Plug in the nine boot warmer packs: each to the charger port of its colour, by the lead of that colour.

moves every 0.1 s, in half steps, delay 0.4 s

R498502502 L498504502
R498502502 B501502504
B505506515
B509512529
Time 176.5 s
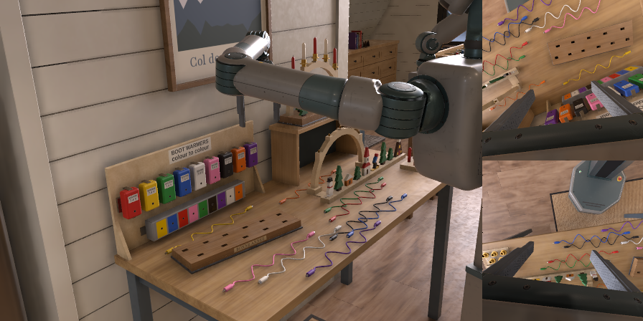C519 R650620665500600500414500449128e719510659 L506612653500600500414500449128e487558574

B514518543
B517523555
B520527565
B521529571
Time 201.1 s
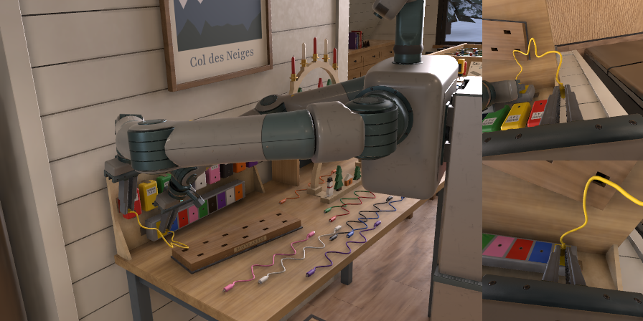C519 R422689615464587533433500426011e518598628 L406651571481597517433500426012e450576485

R497502504500500500515
hold
R500504502
hold
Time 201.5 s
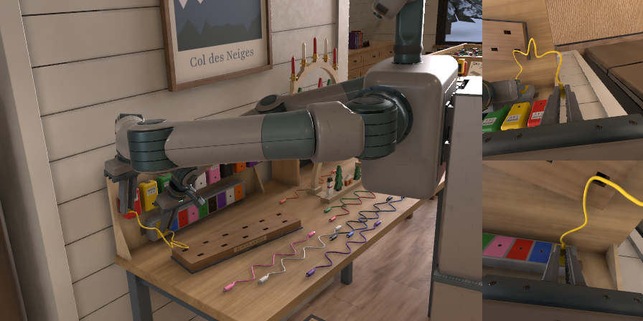C519 R422689615463587533433500426011e518598628 L406651571481597517433500426012e450576484

R506492499 L497504504
R514472490 L495506507500502500500
R527442482500502502500 L490508513500506500500
R542418476 L487510518500514500500
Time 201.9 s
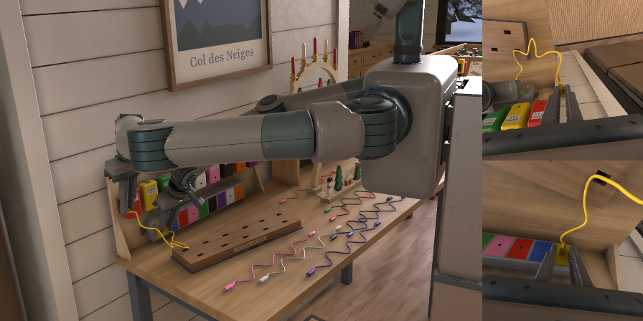C519 R422689615464587533433500426026e518598628 L406651571481597517433500426012e450576484

R562408487500502500500 L488514525500520500500
R585414510500500498500 L494518531500526500500
R602428533500498498500 L506524543500524500500
R614442550 L522528562500518500500
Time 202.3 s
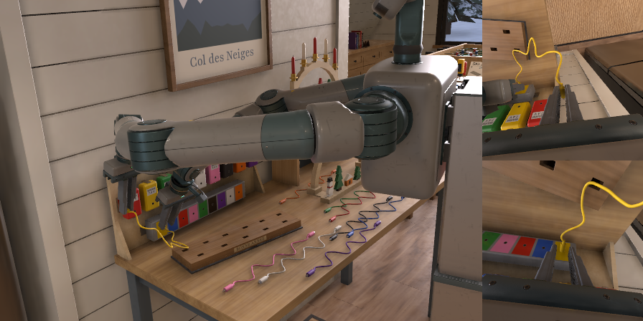C519 R426680612463587533433500426026e518591634 L404652572481597518431500428012e450576486

R615450557 L544532577e503508539
R615454555 L568530590500500502500
R607458545 L586526593500490502500
R594462535500502498500 L594520590500484500500
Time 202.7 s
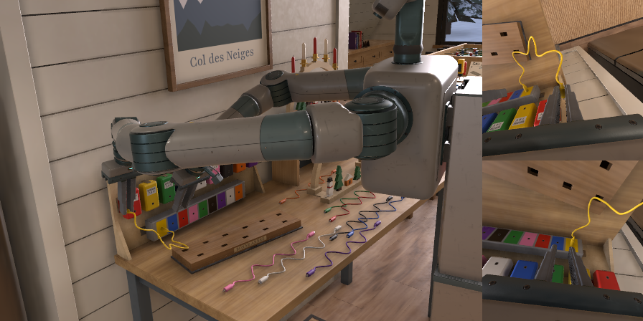C519 R442666615462586533433500426026e525579650 L405655579484597520422500438012e450579491

R573470526 L580524580500478498500
R552480519 L548530571500476498500
R530490514 L518534559502480498500
L494530546502486500500
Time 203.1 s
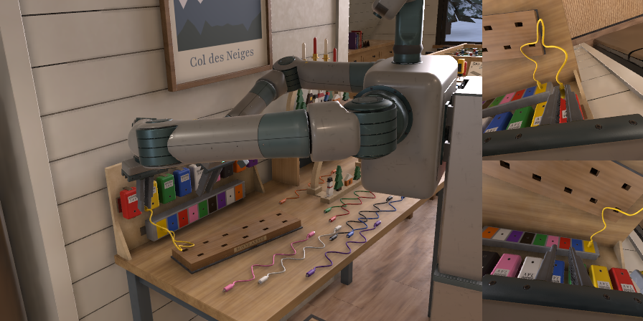C519 R460658622462586533433499426026e536572664 L418659594483597519424499435012e451580503

R503502505 L486524528
L490514515
R500502502
hold
